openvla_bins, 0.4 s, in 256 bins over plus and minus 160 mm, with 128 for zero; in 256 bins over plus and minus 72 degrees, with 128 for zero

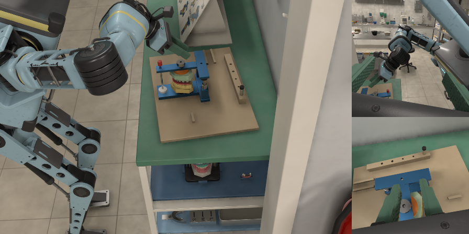R 26 -198 1335, 76 41 50, 11 68 -73, 30. L -146 -582 1369, -11 75 -65, -96 8 26, 110. Camera 990, -6 -71 -70

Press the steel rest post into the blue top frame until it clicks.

193 150 132 127 117 125 70 128 128 128 128 128 128 255
